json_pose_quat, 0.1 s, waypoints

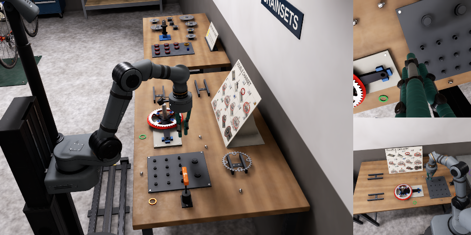R 525 133 137, -1 0 -100, 44 -90 -1, 19. Base. Camera 449 -1100 1070, 4 82 -57, 100 -8 -5
{"arm": {"position": [0.525, 0.133, 0.137], "rotation": [0.003, -0.974, -0.226, 0.004], "gripper": 0.019}, "base": [0.000, 0.000, 0.000]}

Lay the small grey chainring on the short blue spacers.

{"arm": {"position": [0.584, 0.105, 0.112], "rotation": [0.003, -0.861, -0.508, -0.002]}}
